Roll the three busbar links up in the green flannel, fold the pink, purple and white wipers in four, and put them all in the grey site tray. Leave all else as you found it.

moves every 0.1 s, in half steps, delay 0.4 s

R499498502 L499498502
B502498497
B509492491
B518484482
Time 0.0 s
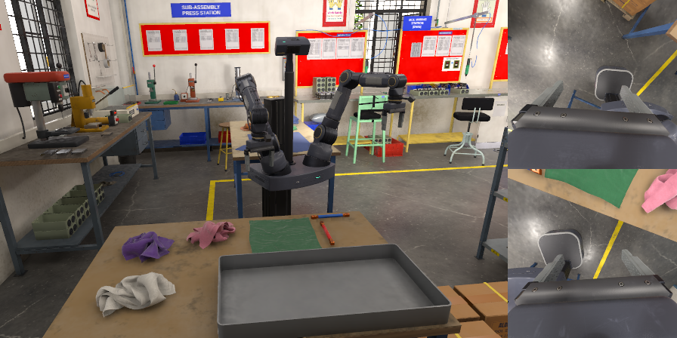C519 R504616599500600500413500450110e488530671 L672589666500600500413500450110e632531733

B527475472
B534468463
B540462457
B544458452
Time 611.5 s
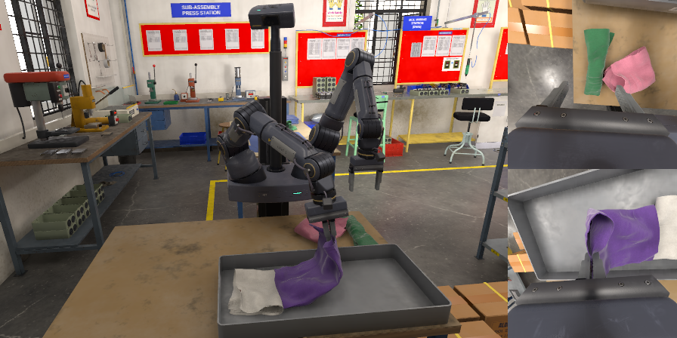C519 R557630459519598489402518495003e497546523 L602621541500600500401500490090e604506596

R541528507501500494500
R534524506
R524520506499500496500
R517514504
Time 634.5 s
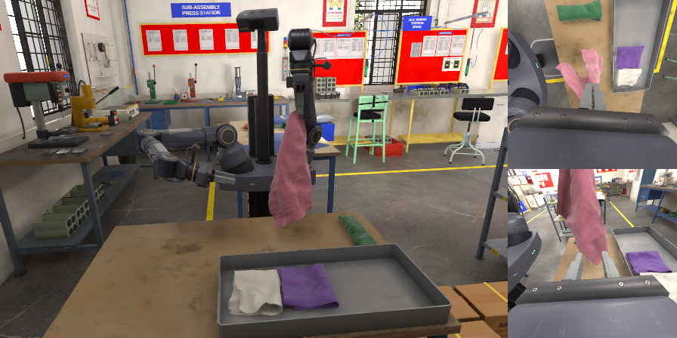C519 R482601521596526510510500401035e389579584 L539546528501600495493495400002e549507607

hold
hold
hold
hold
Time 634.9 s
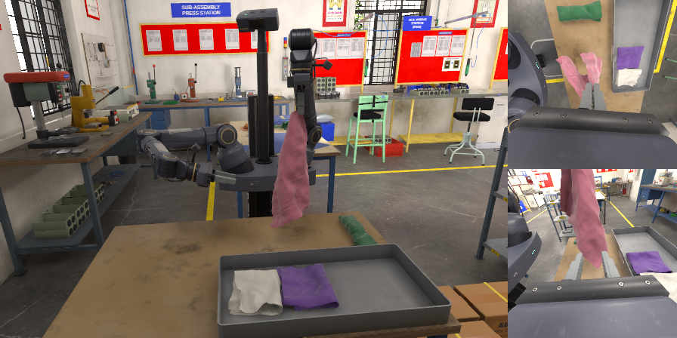C519 R483600521596526510510500401035e389579584 L540545529501600495493495400002e550506607

hold
hold
hold
hold
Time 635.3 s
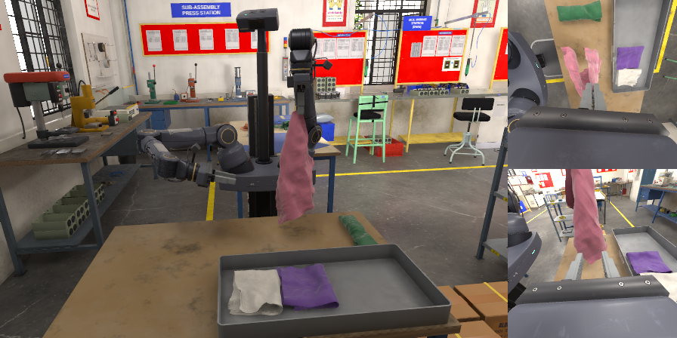C519 R483601521596526510510500401035e389579584 L540545529501600495493495400002e550506607

hold
hold
hold
hold
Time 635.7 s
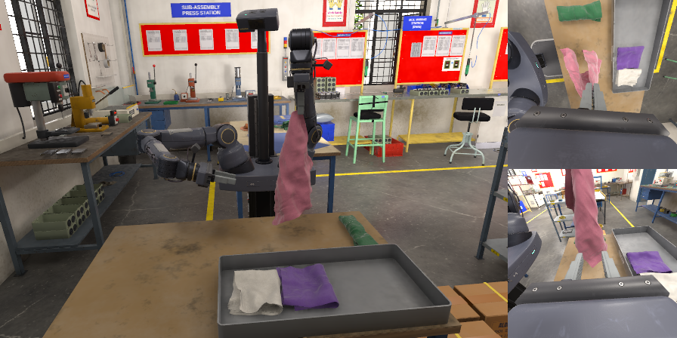C519 R483601521596526510510500401035e389579584 L540545529501600495493495400002e550506607

hold
hold
hold
hold
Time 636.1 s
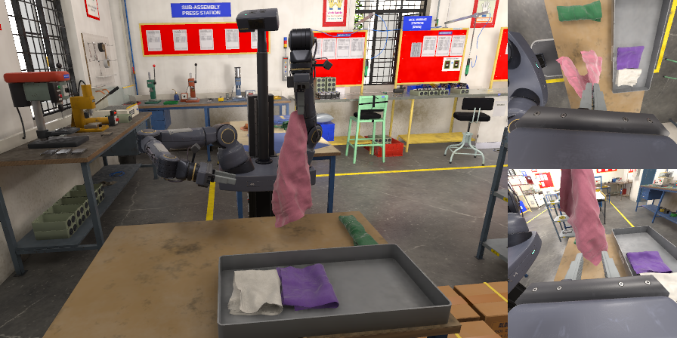C519 R483601521596526510510500401035e389579584 L540545529501600495493495400002e550506607

hold
hold
hold
hold
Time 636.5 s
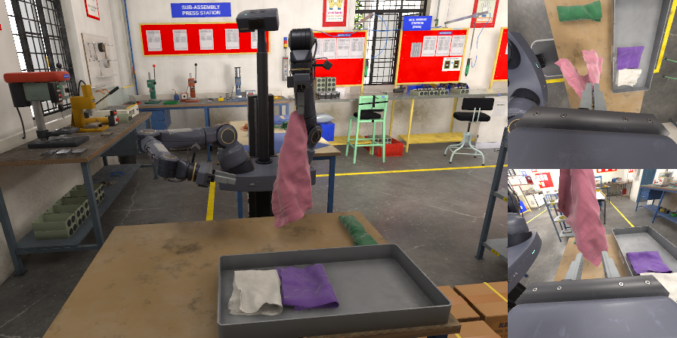C519 R483601521596526510510500401035e389579584 L540545529501600495493495400002e550506607

hold
hold
hold
hold
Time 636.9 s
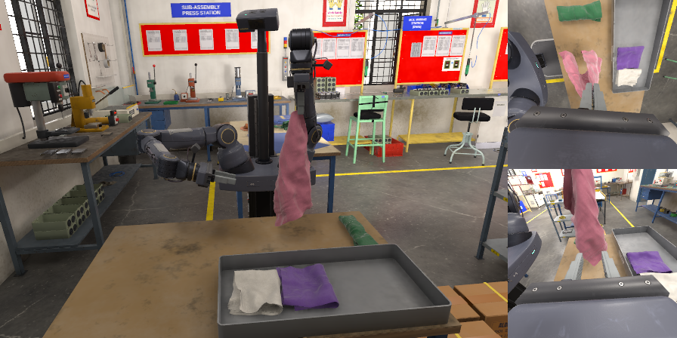C519 R483601521596526510510500401035e389579584 L540545529501600495493495400002e550506607

hold
hold
hold
hold
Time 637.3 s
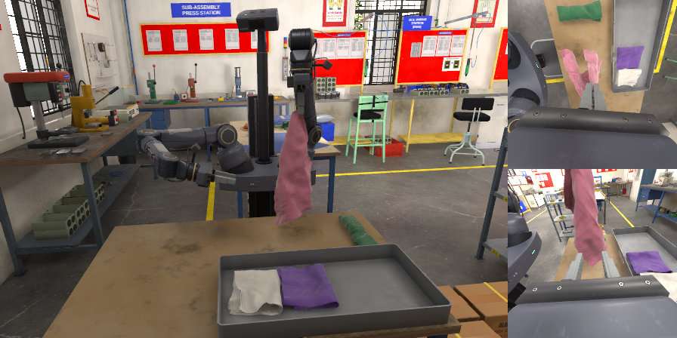C519 R483601521596526510510500401035e389579584 L540545529501600495493495400002e550506607

hold
hold
hold
hold
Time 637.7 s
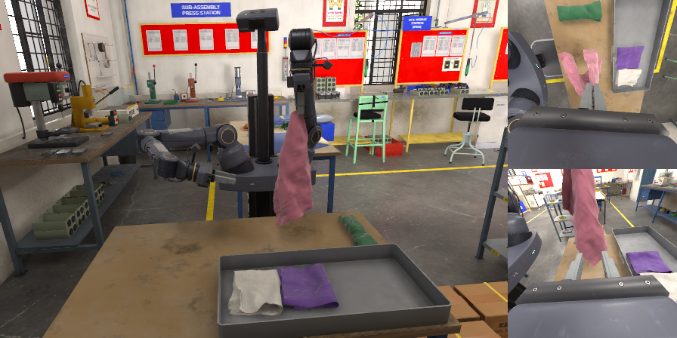C519 R483601521596526510510500401035e389579584 L540545529501600495493495400002e550506607

hold
hold
hold
hold
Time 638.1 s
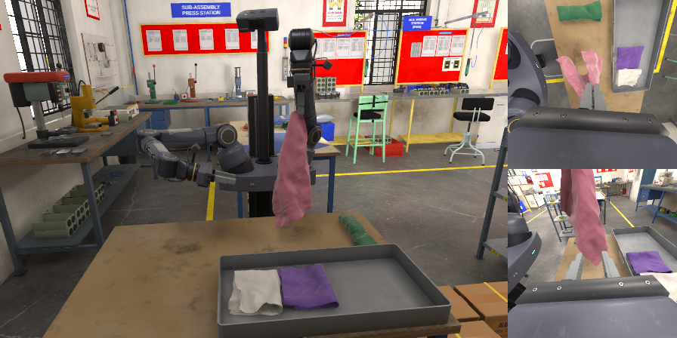C519 R483601521596526510510500401035e389579584 L540545529501600495493495400002e550506607

hold
hold
hold
hold
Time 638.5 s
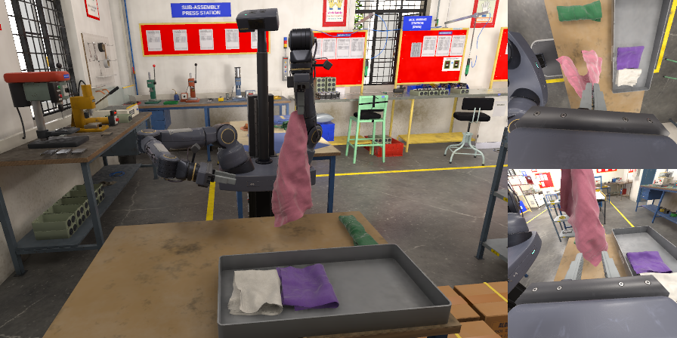C519 R483601521596526510510500401035e389579584 L540545529501600495493495400002e550506607

hold
hold
hold
hold
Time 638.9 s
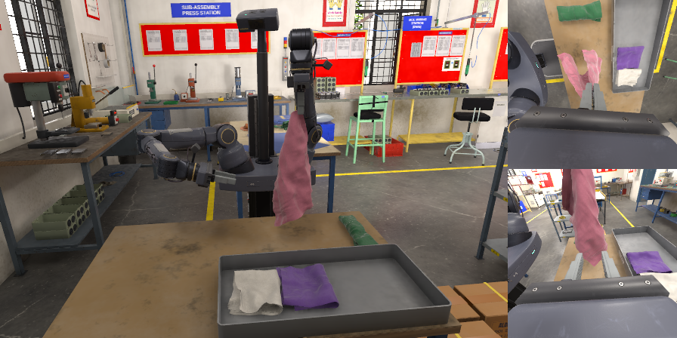C519 R483601521596526510510500401035e389579584 L540545529501600495493495400002e550506607

hold
hold
R503498503
R505498503 L505500503500496500500
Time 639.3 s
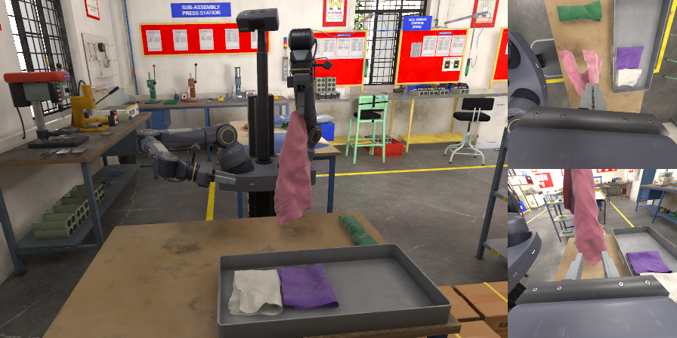C519 R483601521596526510510500401035e389579584 L540545529501600495493495400002e550506607

R507496504500500502500 L507500502500492500500
R510496506 L509500502500490502500
R512494507499500502500 L513500501499486502500
R514494507499502502500 L515500501498482500500
R516492506499502504500 L516500500500480500500
R516492508501502504500 L516500500500478500500
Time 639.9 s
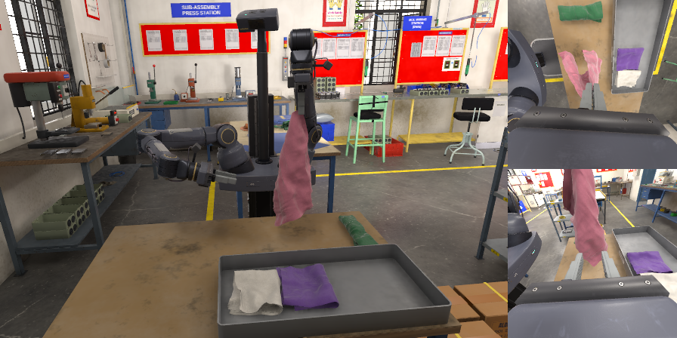C519 R483600521596526510510500401035e389579584 L540546528501600495496495400002e550506607

R518490508501502504500 L518500500500476502500
R519490510499502504500 L521500501499474502500
R521488511499502504500 L523502501499470502500
R523488511499504506500 L522502499499468502500
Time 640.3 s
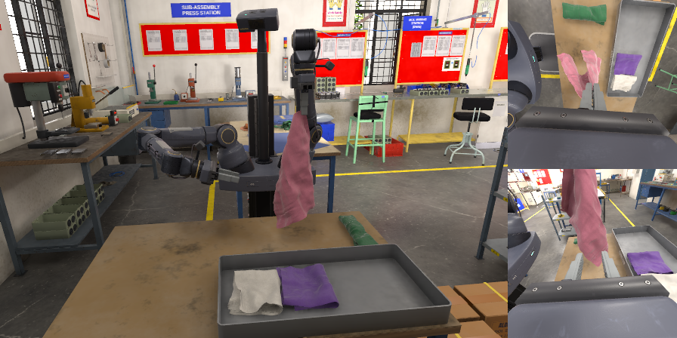C519 R486599522595528509510500400035e389577584 L543546528501600495509495401002e550506607

R526488512499504506500 L524502498500468502500
R523490511499504506500 L524502498500468502500
R523490511499502504500 L525502500500466502500
R526488512499502506500 L527502500500464502500e492506494
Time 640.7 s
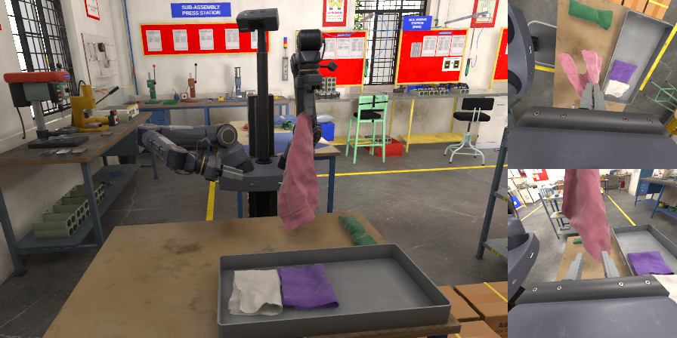C519 R490597524595531508508500400035e390573584 L547546527500600495529495404002e550506607

R528486514499502506500 L527502500499464502500
R528486512499504506500 L526502498498464500500
R526488512499504506500 L526502498500462500500
R526488512499504506500 L528502497500462502500
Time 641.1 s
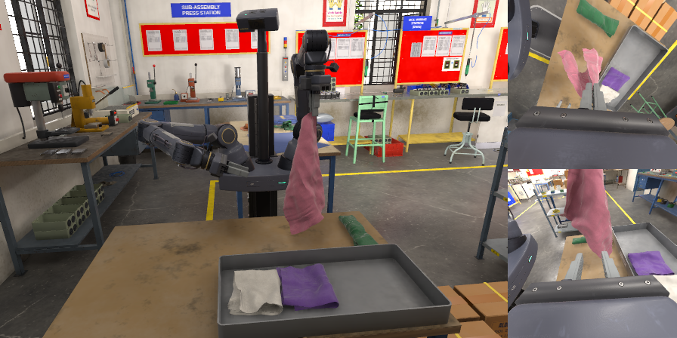C519 R494596526594535505506500400035e391568584 L551547526500600495550496414002e551507606

R528488512499504506500 L529502499499462502500
R528488512 L527500500499464502500
R526488514499502504500 L525500500499464502500
R523488511499502506500 L524502498500466502500
